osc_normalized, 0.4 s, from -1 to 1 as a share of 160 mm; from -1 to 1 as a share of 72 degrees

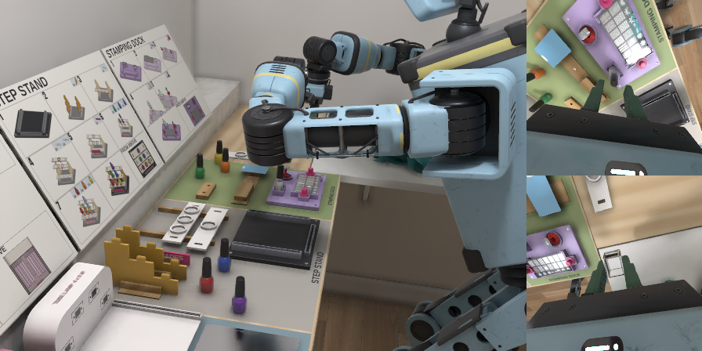R 511 -178 124, 0 1 -100, 30 -95 -1, 28. L 483 77 116, 1 -1 -100, -86 52 -1, 36. Base. Camera -77 1273 622, 42 -82 -39, -88 -47 5

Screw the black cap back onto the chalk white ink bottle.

[0.000, 0.000, 0.000, 0.000, 0.000, 0.000, 0.59, 0.005, 0.006, -0.044, 0.000, 0.009, 0.002, 0.35, 0.000, 0.000, 0.000]
